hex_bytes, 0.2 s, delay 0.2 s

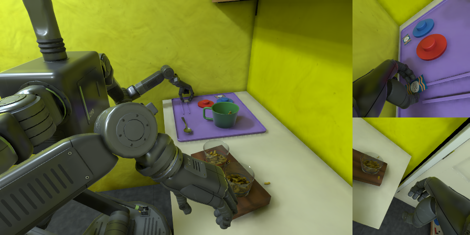R 24 333 232, 0 100 0, 100 0 2, 40, tips 15 19 124, 21 75 125, 5 74 125, -12 74 122, -27 77 109. L 26 522 1130, 0 100 0, -93 0 -35, 32, tips 15 -23 124, 24 -70 125, 6 -71 125, -10 -40 66, -22 -39 59. Base. Camera 541, -4 50 87, 100 8 0

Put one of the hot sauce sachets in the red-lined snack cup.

8008008008008008009478008008008008008008008008008008008008008008007FC7F9805800800800C238007DA800800819800800826800800800800800800800800800800
